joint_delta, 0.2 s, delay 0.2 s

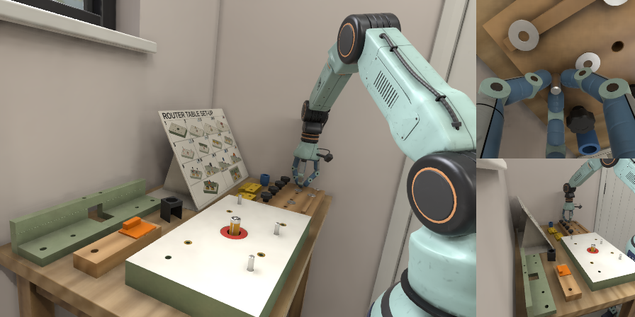R joints 64 38 85 13 52 -96, 230 -513 20, 1 0 -100, 91 41 1, 13, tips 0 -14 146, 12 7 147, -13 8 146. Torso joints 171. Base. Camera 167 481 312, 29 -93 -23, -94 -32 10

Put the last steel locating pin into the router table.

R500500500500500500487t500502500i498499499m507496500
